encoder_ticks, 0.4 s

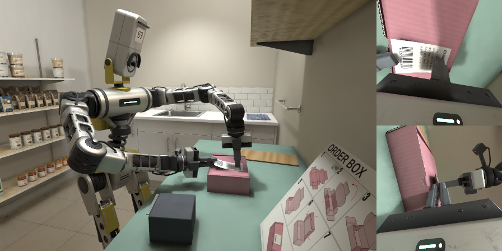R joints 67 25 -106 101 131 38 -150, 485 94 88, 66 75 -5, 5 2 100, 7. L joints 97 20 -110 66 -81 76 -22, 571 134 82, 9 4 -100, 91 40 9, 0. Torso joints 443. Base. Camera 866 -643 405, -55 81 -20, 82 57 0
2807,2328,845,3197,3543,2482,337,7,3156,2273,802,2794,1122,2908,1796,0,443,0,0,2048

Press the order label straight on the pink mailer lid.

2829,2415,841,3287,3540,2480,333,9,3161,2274,805,2798,1126,2915,1788,0,443,0,0,2048
